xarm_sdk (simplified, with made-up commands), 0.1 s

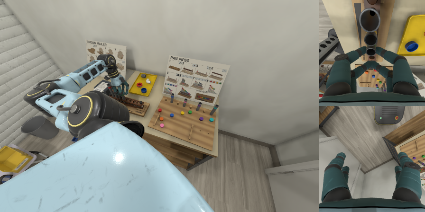R 363 -265 406, 0 0 -100, 0 100 0, 112, tips 19 -66 131, 19 66 131, -19 66 131, -19 -66 131. L 218 603 144, 8 -18 -98, 84 54 -3, 13, tips 18 13 129, 19 -16 131, -19 -6 127, -19 4 127. Base. Head 52 53. Camera 95 56 660, 37 48 -79, 79 -61 0
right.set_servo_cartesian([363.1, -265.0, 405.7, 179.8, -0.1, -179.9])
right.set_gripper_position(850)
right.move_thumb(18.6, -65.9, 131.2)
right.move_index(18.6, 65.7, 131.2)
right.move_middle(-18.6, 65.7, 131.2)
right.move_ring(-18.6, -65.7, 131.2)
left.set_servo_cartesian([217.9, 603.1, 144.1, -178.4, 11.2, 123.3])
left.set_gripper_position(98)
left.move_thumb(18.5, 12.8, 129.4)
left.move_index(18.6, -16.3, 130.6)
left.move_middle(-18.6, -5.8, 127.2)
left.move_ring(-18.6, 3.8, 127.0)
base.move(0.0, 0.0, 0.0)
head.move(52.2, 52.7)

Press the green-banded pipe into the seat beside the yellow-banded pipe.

right.set_servo_cartesian([363.7, -263.7, 406.3, 179.9, -0.1, -179.9])
left.set_servo_cartesian([217.4, 603.2, 139.3, -178.0, 12.0, 123.5])
left.set_gripper_position(0)
left.move_thumb(18.5, 5.8, 127.4)
left.move_index(18.6, -3.3, 126.6)
left.move_middle(-18.6, 2.2, 123.2)
left.move_ring(-18.6, -4.2, 123.0)
head.move(52.1, 52.7)
